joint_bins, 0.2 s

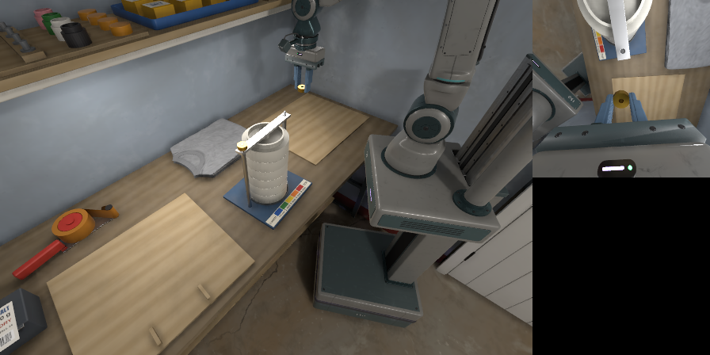R joints 22 3 8 116 0 61 -75, 425 -97 358, -2 0 -100, 87 -49 -2, 27. Torso joints 595. Base. Camera 368 668 736, 17 -67 -73, -98 -21 -3

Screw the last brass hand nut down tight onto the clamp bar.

116 136 137 117 124 131 140 40 128 128 128 128
